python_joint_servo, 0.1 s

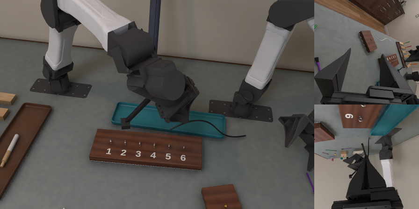R joints 53 27 73 52 48 -52, 271 129 145, -33 68 -66, -90 -43 1, 1. L joints -61 5 131 68 27 101, 315 405 125, 68 -60 -42, -33 -76 55, 75. Camera 799 140 702, -71 -10 -70, -16 99 2
right.servo_j([0.927, 0.469, 1.282, 0.910, 0.834, -0.902])
right.gripper.move(0.001)
left.servo_j([-1.061, 0.090, 2.293, 1.183, 0.476, 1.754])
left.gripper.move(0.075)

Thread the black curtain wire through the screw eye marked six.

right.servo_j([1.010, 0.571, 1.212, 0.850, 0.962, -0.783])
right.gripper.move(0.000)
